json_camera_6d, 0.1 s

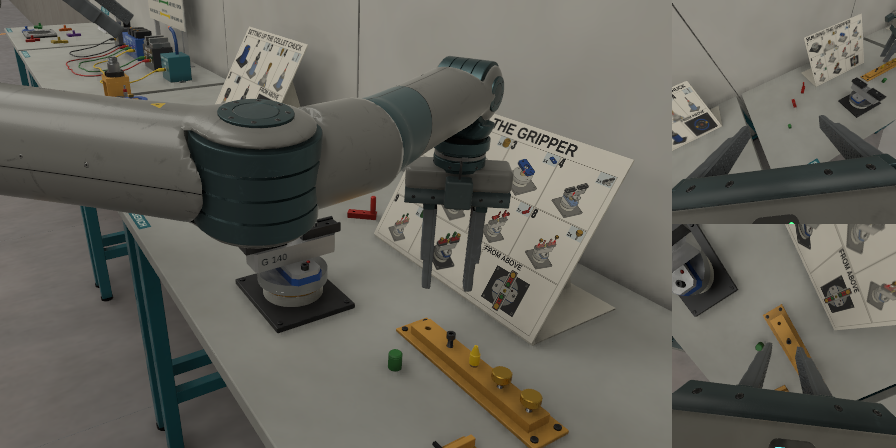R 151 74 826, -1 90 43, 99 6 -11, 44. L -418 -390 1174, 74 53 42, 15 47 -87, 128. Base. Camera 1353, 0 -90 -43
{"right": {"position": [0.151, 0.074, 0.826], "rotation": [0.130, -0.429, 0.894, 0.992, 0.063, -0.113], "gripper": 0.044}, "left": {"position": [-0.418, -0.390, 1.174], "rotation": [0.659, -0.705, -0.262, 0.155, 0.468, -0.870], "gripper": 0.128}, "base": [0.000, 0.000, 0.000]}

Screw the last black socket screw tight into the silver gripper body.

{"right": {"position": [0.162, 0.097, 0.830], "rotation": [-0.004, -0.432, 0.902, 1.000, -0.001, 0.004], "gripper": 0.044}, "left": {"position": [-0.418, -0.390, 1.174], "rotation": [0.659, -0.705, -0.262, 0.155, 0.468, -0.870], "gripper": 0.128}, "base": [0.000, 0.000, 0.000]}
